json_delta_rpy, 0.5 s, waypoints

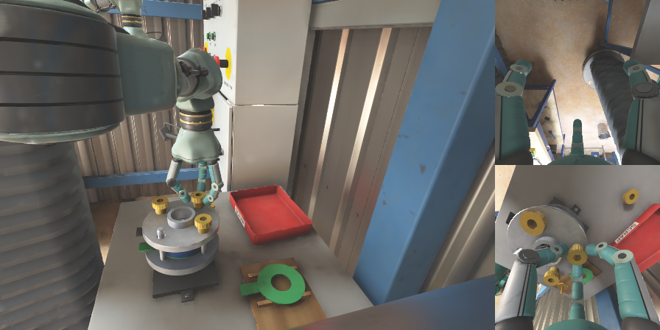R 416 -338 161, 0 0 -100, 99 -10 0, 31, tips 0 -24 146, 20 12 146, -20 12 147. L 438 221 329, 0 0 -100, 21 -98 0, 142, tips 0 82 147, 71 -41 147, -71 -41 147. Base. Camera 235 -782 462, 51 74 -43, 84 -54 5

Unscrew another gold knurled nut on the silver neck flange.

{"right": {"position": {"x": 0.3, "y": 0.2, "z": -1.2}, "rotation": {"roll": 0.0, "pitch": -0.1, "yaw": -67.9}, "grip": 0.26, "thumb": {"thumb_x": 0.0, "thumb_y": -1.8, "thumb_z": 0.0}, "index": {"index_x": 2.8, "index_y": 1.3, "index_z": 0.1}, "middle": {"middle_x": -3.7, "middle_y": 2.5, "middle_z": -0.2}}, "left": {"position": {"x": 0.0, "y": -0.1, "z": -0.1}, "rotation": {"roll": -0.2, "pitch": 0.0, "yaw": -0.1}}, "base": {"forward": -0.4, "left": -0.6, "turn_left": 0.0}}
